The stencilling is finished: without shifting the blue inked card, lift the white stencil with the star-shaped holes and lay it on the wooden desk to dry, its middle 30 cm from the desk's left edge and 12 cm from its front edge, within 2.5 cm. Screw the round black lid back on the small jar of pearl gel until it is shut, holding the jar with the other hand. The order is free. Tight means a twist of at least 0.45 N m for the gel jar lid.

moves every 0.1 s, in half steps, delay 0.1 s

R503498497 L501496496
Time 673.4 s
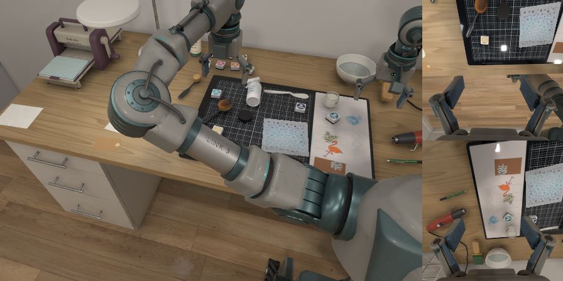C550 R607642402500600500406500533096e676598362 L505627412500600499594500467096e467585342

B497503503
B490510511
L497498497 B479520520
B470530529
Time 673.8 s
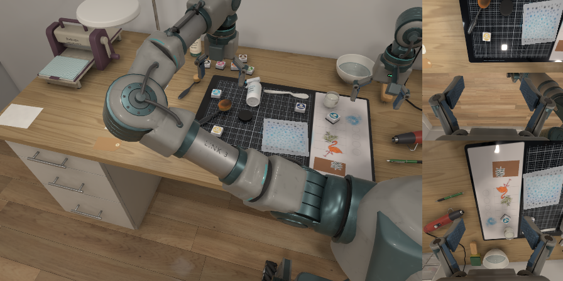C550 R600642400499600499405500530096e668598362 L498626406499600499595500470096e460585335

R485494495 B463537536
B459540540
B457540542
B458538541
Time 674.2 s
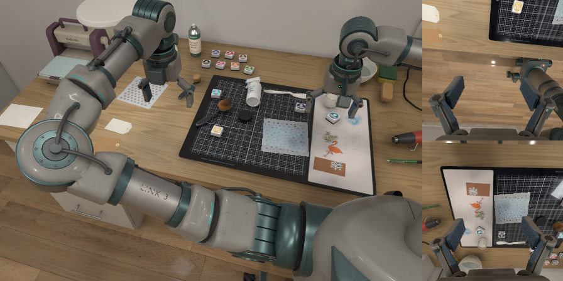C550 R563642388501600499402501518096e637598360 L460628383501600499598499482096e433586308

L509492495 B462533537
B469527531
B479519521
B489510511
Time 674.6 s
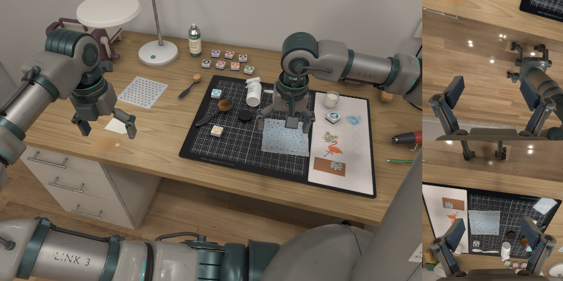C550 R537641376501600500400501509096e616598355 L436627361501600500600499491096e417585284

hold
hold
hold
hold
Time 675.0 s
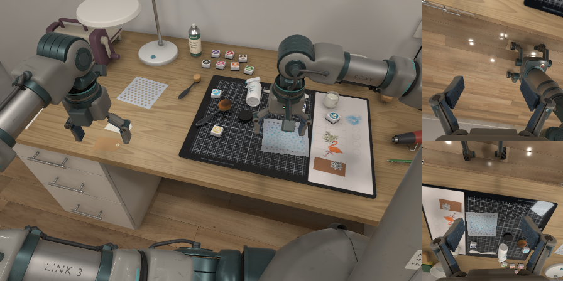C550 R539642376500600499400500508096e616598354 L437627360500600499600500492096e417584283

hold
hold
hold
hold
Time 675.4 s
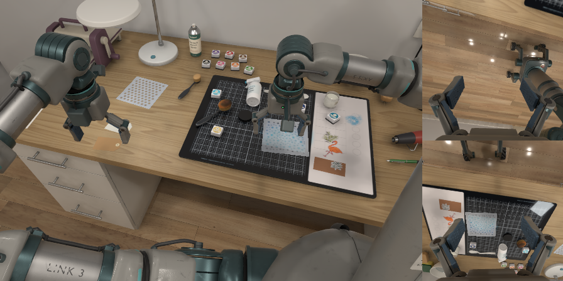C550 R537642376501600500400501508096e613598354 L435627360500600499600499492096e416585283

hold
R505496496500502500500 L504502499500502500478
R511498502500516500500 L511530504504508499500
R518498507497534500500 L517562512510514497460
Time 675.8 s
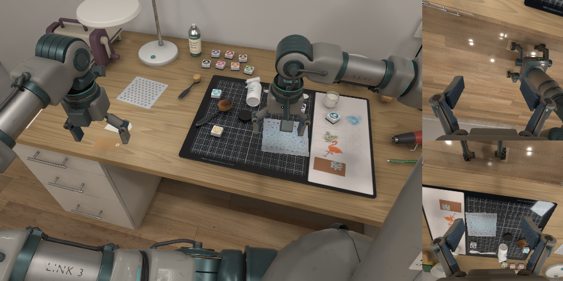C550 R538642376501600500401501514096e614598354 L436630361501600500599499489088e415587283

R523498510496548498500 L526588521515522496460
R527496512496556498500 L535604526518528497460
R530498513496560498500 L544604529522532499500
R531498512496562498500 L557596533524538499496
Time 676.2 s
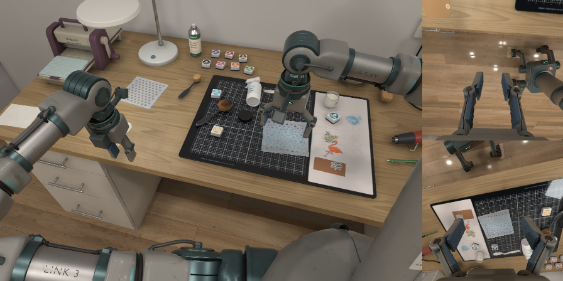C550 R543642379501600496415503552096e618597354 L443653367504599513595500469031e409601286

R528498511496560498500 L570576540530542500500
R526498511496558498500e506490495 L579556546531544502500
R520498510496546498500 L571532542527538502500
R513498508498532497500 L554512532522528503500
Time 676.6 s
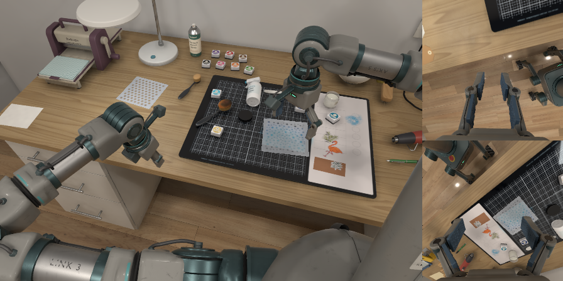C550 R548642382501600492444507582096e621596352 L459666376511595531581510442030e406618295

R511498504499528498500 L545502527520522503500e507652557
R510498503499526498500 L543500528518520504500e519642558
R512500506498534497500 L559500539522526506500
R517500510496548495500 L585496554530534510500
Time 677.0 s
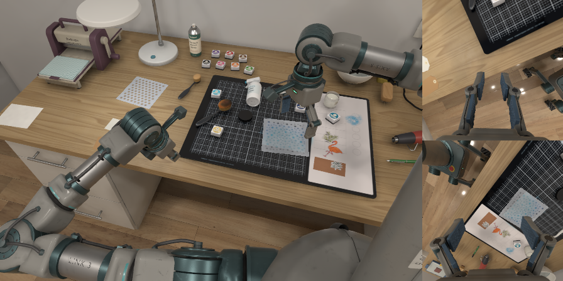C550 R550642384501600490465509593096e621595352 L470667383514589543569522431030e409645307

R521504512496558495500 L605498561534538512500
R521504514495560494500 L611496562534538515500
R517504512495560494500 L617496553535534516500
R514508512495560494500 L618496542535532516500
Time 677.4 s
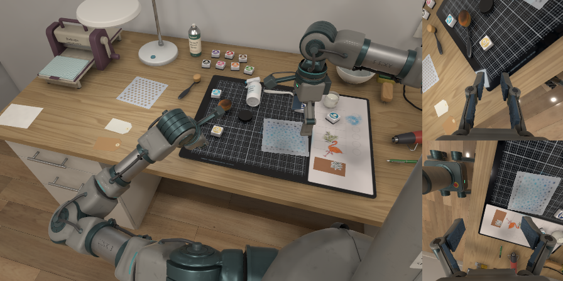C550 R554644387501599486510514599096e622594352 L494667397520578559544547423030e424661327

R512510513497560492500 L618502531535530516500
R510514513496558491500 L618512521533528518500
R505516514496558491500e479502506 L618520507532526519500
R504520515494560489500e480502503 L616526495532524519500
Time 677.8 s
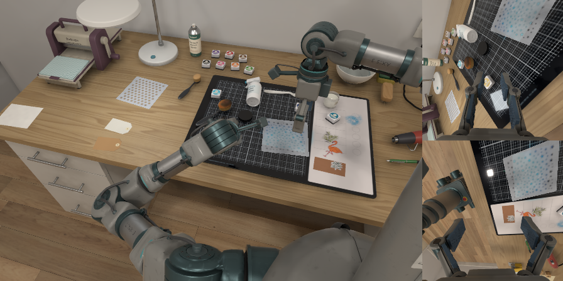C550 R556648391500598482554515583096e621595352 L520670402524565572520569431030e440670340

R504522515496558491500 L610532483532522519500
R504526515496558491500 L602536469532522519500
R501536514496556488500 L590536460530520520500
R499544516497552490500 L575532457526516518500
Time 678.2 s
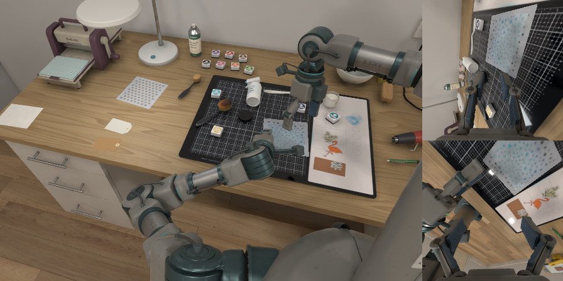C550 R556655395500598478585511551096e617597353 L543677396528550582498585448030e454679344

R498552517497550490500 L557526460522512516500
R496562518497548490500 L542520469517510512500
R494564519497544490500 L526512481510508507500
R493562518496542491500 L513504490
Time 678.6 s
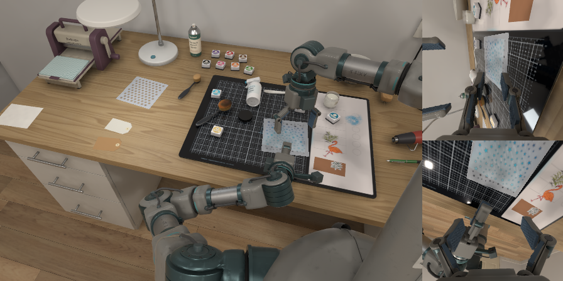C550 R555668399500597475599504516096e612603356 L552682390530542586486591460030e461683343

R494552515498534494500
R496538508499524496500
R501522504500516497500
R500506500
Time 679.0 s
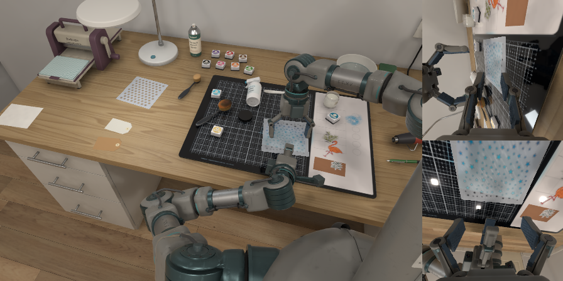C550 R554678402499596474600500495096e609609358 L553682390530542586486591460030e461684343

R500498497502500499500
hold
hold
hold
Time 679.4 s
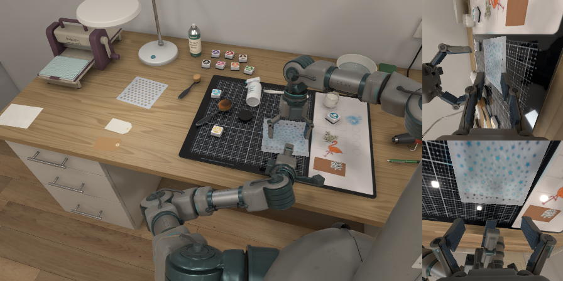C550 R554678402499597474600500495096e608609358 L553682390530542586486591460030e461683343

hold
R502494496 L500494497
hold
R502494496
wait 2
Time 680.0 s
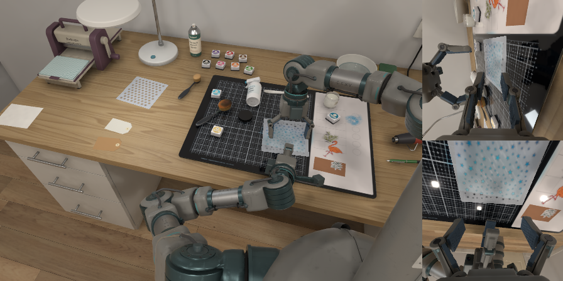C550 R554677402499597474600500495096e609609358 L553682390530542586486591460030e461683343

R502520496500502500500 L502500499
R501546494 L504502499
R501560494498504501500 L505504504
R502562496e492536506 L505502504
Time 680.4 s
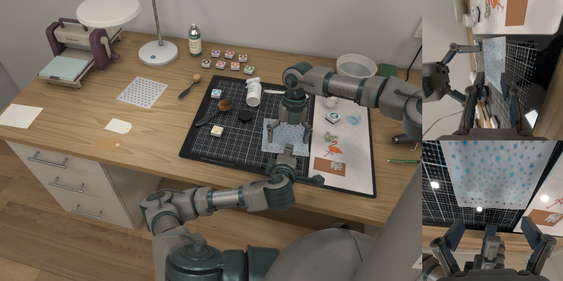C550 R554686401499596473600500493096e609614359 L553683390530542586486591460030e461684343

R502550496501502502500 L504502502
R502534496 L506504501
R503520498 L507504502
R503514498502500499495 L505504504500498500497
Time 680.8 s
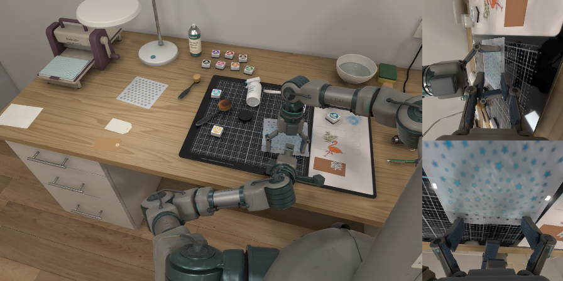C550 R554695401498596474600500492096e608617360 L554684391530542586486591460030e461684343

L504506505
R503510498498500501490 L504506505
R509508498498500501490 L506504505
R510508497498500501490 L506504505
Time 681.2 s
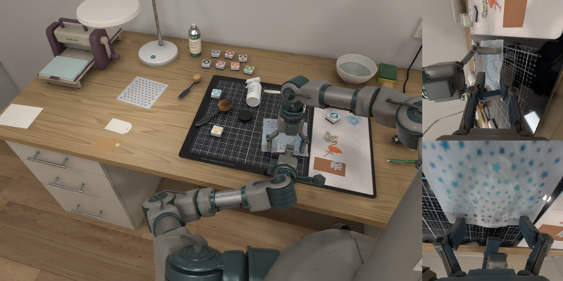C550 R554694401499597474600499492090e608617359 L555686392529542586487591460027e462685343

R513506498500500503490 L506504505
R516506498498500501490 L505502504
R516506498498500501490 L504500502
R515508496498500501490 L504500502
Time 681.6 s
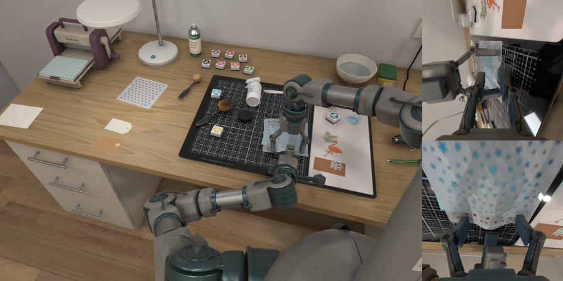C550 R556693401498597475600500492078e610616359 L555687393530542586487591460027e463685343

R512508496498500501490
R510510497498500501490
R508512497498500501490
L500498500
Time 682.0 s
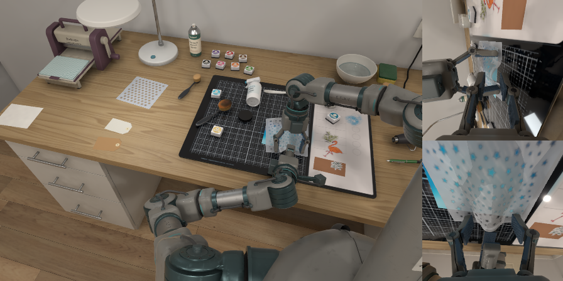C550 R557692401498597475600500492067e611616359 L556687393530542586487591460027e463685343

R504514495498498501493
R502514496
R502516496498500501500
R502516496498500501490
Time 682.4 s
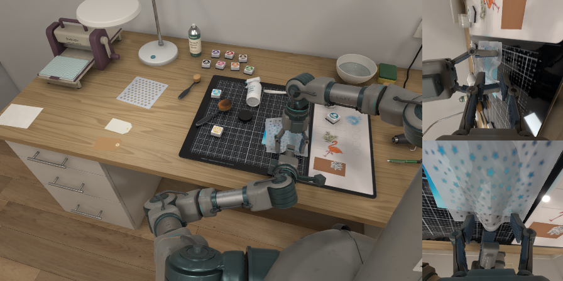C550 R557692401499597475600499492065e611616359 L555687393530542586487591460027e463685343

R502516496498500501490
R505518496
R506516495
R509516496500500503493
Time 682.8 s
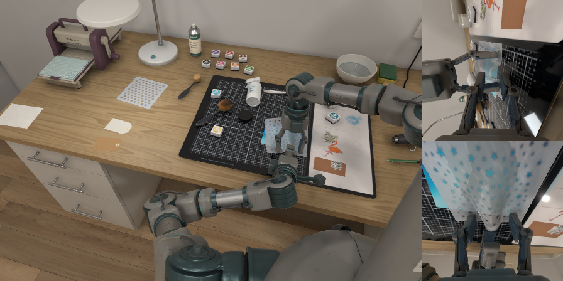C550 R557692401499597475600499492059e611615359 L555687393530542586487591460027e463685343

hold
hold
hold
R502516496497500502510
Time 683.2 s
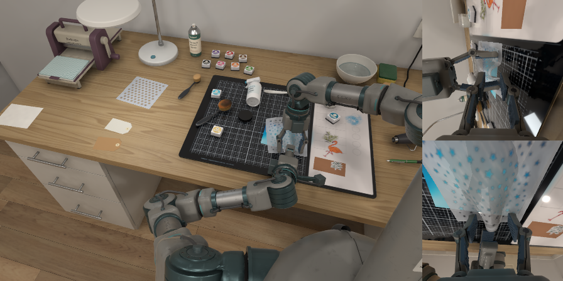C550 R558692401499597475600500492056e611615359 L555687393530542586487591460027e463685343

R499516496497500502520
R494516495
R489510496498500501509
R488506497
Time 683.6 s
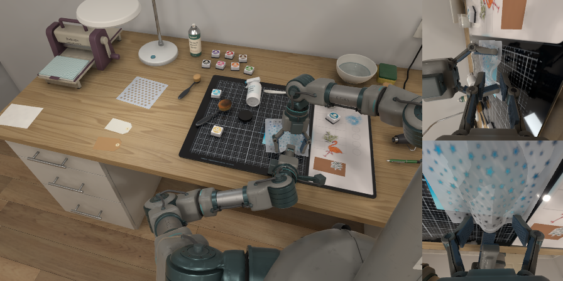C550 R556694401498596474600500492084e610617359 L556687393530542586487591460027e463685343

R490502497501500502504
R491494494
R494480495500500500505
R495456496
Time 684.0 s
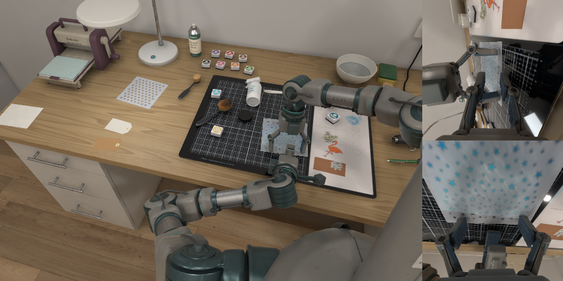C550 R554692401498597474600500492094e609616359 L555687394530542586487591460027e463685343

R495436496
R498438497
R500454497
R502476499
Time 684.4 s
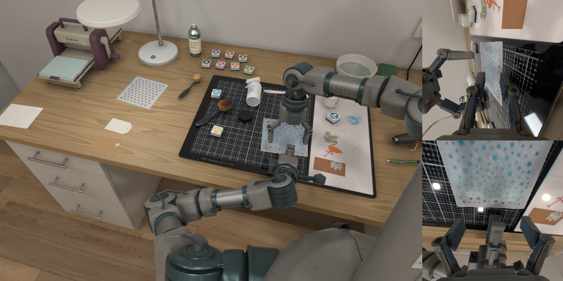C550 R554681401498597474600500492094e609610358 L555687393530542586487591460027e463685343

hold
R502498496
hold
R500502497
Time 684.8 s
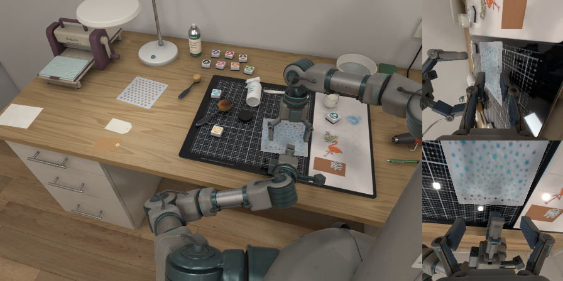C550 R554680401498597474600500492094e609609358 L555687393530542586487591460027e463685343

R499520498
R499540498501500502500
R496552498
R496556498 L499498498
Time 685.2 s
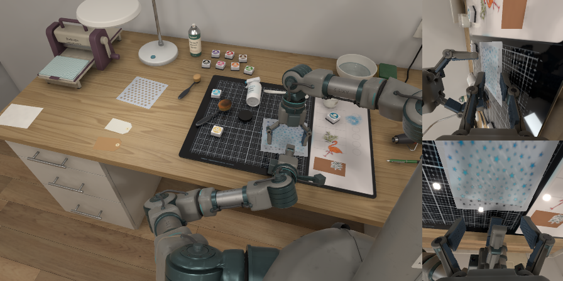C550 R553688401498597474600500492094e609614359 L555687393530542586487591460027e463685343

R498544497
R500532497
R503520498 L500496497
R502516499501500502494
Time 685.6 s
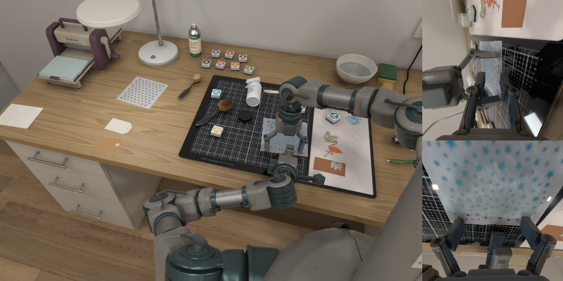C550 R552695401498597475600500492096e607618360 L555687393530542586487591460027e462685343

R502516499
R503516498498500501490 L500500500498502501500
R506514498497500502490 L498500501
R510514497498500501490
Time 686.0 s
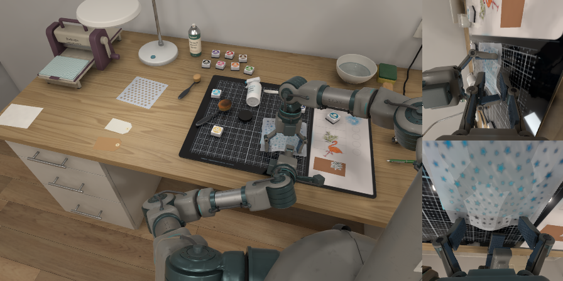C550 R552694401498597475600500492091e607618360 L554687393530543585486590460027e462685343

R513512498498500501490 L501498502
R518510497498500501490
R520510497497500500490
R518510497497500500490 L502496499
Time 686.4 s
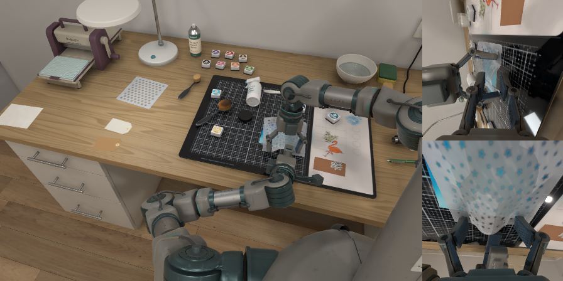C550 R553694401497597475600501492083e609618360 L554687393530543585486590460027e461685343

R518510497499500498490
R518510497499500498490
R518510497498500497490e496506501 L503498500
R515512496498500497490e491506502
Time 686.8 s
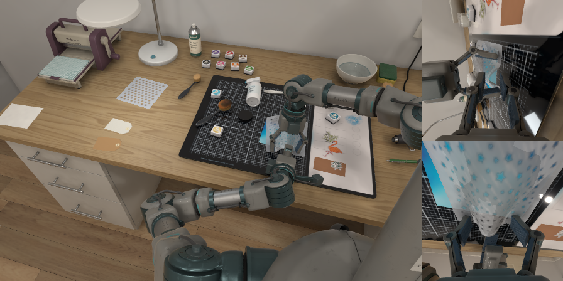C550 R555693401496597475600502492073e610617359 L554687393530543585486590460027e461685343

R512514496498500497490
R510514497498500497490
R510516497499500498490
hold
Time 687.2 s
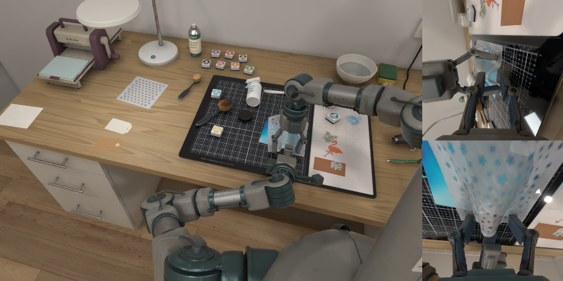C550 R555692401497597475600502493065e610616359 L554687393530543585486590460027e461684343

hold
hold
R508518497498500497493
R508518497498500497504 L501500502
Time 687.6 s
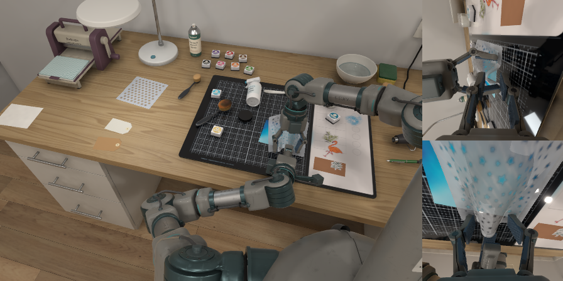C550 R555692402497597475600501493064e610616359 L554687393530543585486590460027e461684343

R509518496499502498504
hold
hold
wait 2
R509518496496500498510
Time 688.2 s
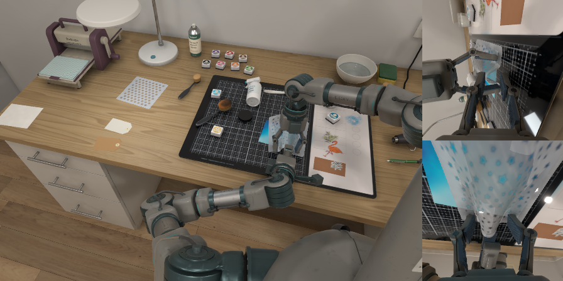C550 R555692401497597476600501492063e610616359 L554687393530543585486590460027e461684342

R509516496496500498505
hold
R502508496
R502510496
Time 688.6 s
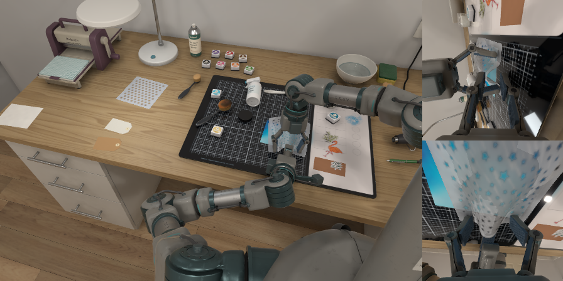C550 R556693401497597474600501493071e610616359 L554687393530543585486590460027e461684342

hold
R504510495499500498496
hold
hold
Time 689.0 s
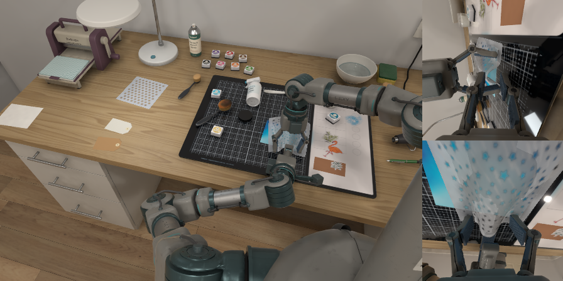C550 R556693401497597475600501493070e610616359 L554687393530543585486590460027e461684342

L503496518500500500503
R502512496499500498510 L505496534
L508496534
R502510496500502500504 L509498528500500500495
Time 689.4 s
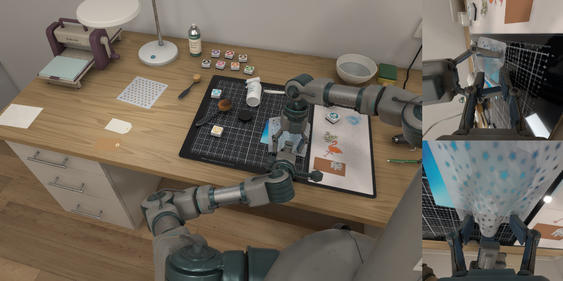C550 R556693401498597475600501493077e610616359 L555687398530543585486590460030e462683344

R499504496 L505500516
R499506496 L501502504502500499486
R496508495497500500503 L499506498
R494510495 L498508497e496498501
